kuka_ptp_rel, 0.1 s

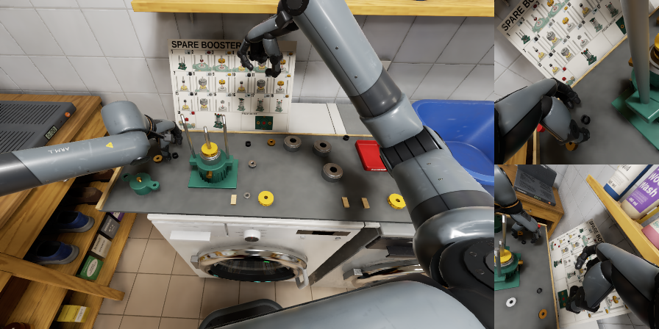R joints 52 43 -17 105 62 -94 11, 621 -155 276, -1 0 -100, 81 58 -1, 20, tips 17 21 108, 26 71 109, 6 44 74, -13 40 66. L joints 70 63 -86 108 48 -46 59, 623 121 54, 0 1 -100, -94 35 1, 52, tips 17 -12 124, 27 -81 125, 6 -81 125, -13 -41 66. Torso joints 651. Base. Head -12 52. Camera 124 -16 549, 61 -13 -78, -21 -98 0

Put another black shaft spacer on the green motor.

L: PTP_REL {A1 -0.62, A2 -0.47, A3 -0.13, A4 -0.55, A5 -0.81, A6 0.36, A7 0.27}
L: GRIP(35.1)
L: SET_thumb({thumb_x 0.0, thumb_y -5.0, thumb_z 0.0})
L: SET_index({index_x 0.0, index_y 4.0, index_z 0.0})
L: SET_middle({middle_x 0.0, middle_y 5.0, middle_z 0.0})
